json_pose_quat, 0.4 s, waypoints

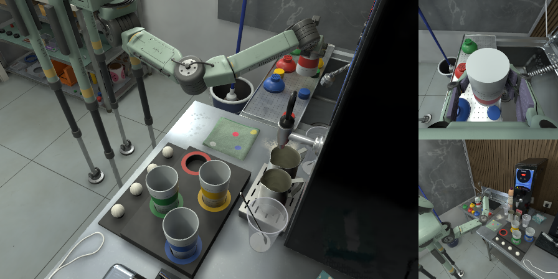R 816 367 956, -6 79 -61, 99 10 3, 67. Base. Camera 1066 -709 1578, -37 57 -73, 84 55 0
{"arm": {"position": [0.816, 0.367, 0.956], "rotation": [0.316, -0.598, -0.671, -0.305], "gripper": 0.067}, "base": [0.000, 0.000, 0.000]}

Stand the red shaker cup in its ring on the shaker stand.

{"arm": {"position": [0.799, 0.305, 0.979], "rotation": [0.205, -0.589, -0.735, -0.266], "gripper": 0.057}}
